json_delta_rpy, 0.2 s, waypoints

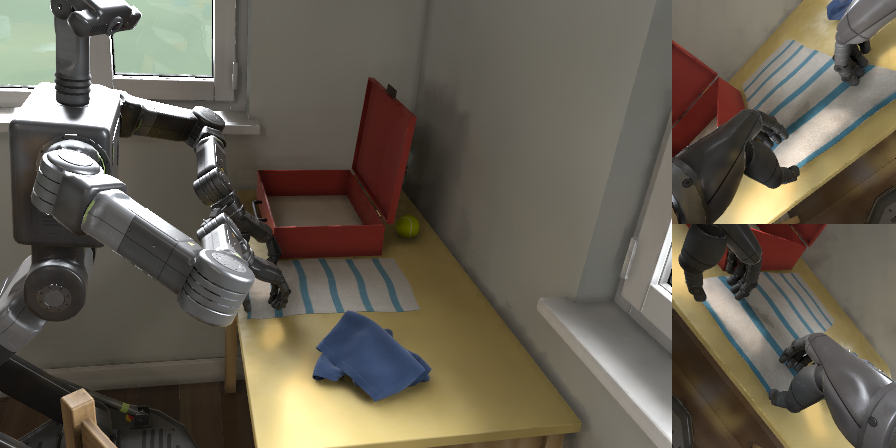R 386 -86 21, 0 0 -100, 94 35 0, 44, tips 15 17 124, 21 77 126, 4 77 125, -12 77 122, -28 80 109. L 395 84 21, 0 0 -100, -99 15 0, 45, tips 15 -17 125, 21 -77 126, 4 -77 125, -12 -77 122, -27 -79 109. Base. Camera 225 -1330 818, 22 88 -43, 97 -21 8

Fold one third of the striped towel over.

{"right": {"position": {"x": 0.0, "y": -0.1, "z": -2.1}, "thumb": {"thumb_x": 0.0, "thumb_y": 0.3, "thumb_z": -0.1}, "index": {"index_x": 0.0, "index_y": 0.2, "index_z": 0.0}, "middle": {"middle_x": 0.0, "middle_y": -0.3, "middle_z": 0.1}, "ring": {"ring_x": 0.0, "ring_y": 0.6, "ring_z": 0.0}, "little": {"little_x": 0.1, "little_y": 0.4, "little_z": 0.0}}, "left": {"position": {"x": -0.5, "y": -0.3, "z": -2.5}, "rotation": {"roll": 0.0, "pitch": -0.1, "yaw": 0.0}, "thumb": {"thumb_x": 0.1, "thumb_y": 0.2, "thumb_z": 0.0}, "index": {"index_x": 0.0, "index_y": -0.2, "index_z": 0.0}, "middle": {"middle_x": 0.0, "middle_y": 0.8, "middle_z": 0.5}, "ring": {"ring_x": 0.0, "ring_y": 0.2, "ring_z": 0.0}, "little": {"little_x": 0.0, "little_y": -0.6, "little_z": -0.1}}}
